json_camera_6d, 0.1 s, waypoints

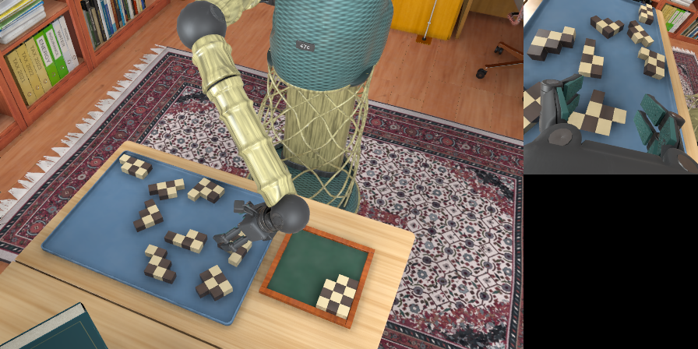R -74 140 1204, -59 23 77, 51 -64 58, 93. Camera 1057, 2 -67 -74
{"arm": {"position": [-0.074, 0.140, 1.204], "rotation": [-0.624, -0.736, -0.263, 0.507, -0.638, 0.580], "gripper": 0.093}}

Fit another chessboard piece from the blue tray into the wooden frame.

{"arm": {"position": [-0.074, 0.142, 1.209], "rotation": [-0.627, -0.733, -0.265, 0.503, -0.640, 0.581], "gripper": 0.093}}
